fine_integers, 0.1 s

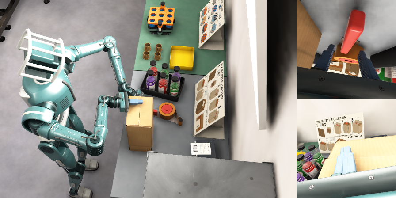R 527 36 1161, 95 24 -19, 24 -97 1, 0. L 544 172 913, 69 -13 -71, 17 98 -1, 52. Base. Camera 721 -1047 2703, -8 58 -81, 99 11 -2
52662,3636,116056,-22955,-2924,-18971,0,54358,17238,91331,1992,23512,-984,5210,0,0,0

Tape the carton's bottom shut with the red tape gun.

52706,3672,115850,-23052,-2948,-18860,15,56381,16855,89330,1891,23517,-937,5210,-1,-12,-1
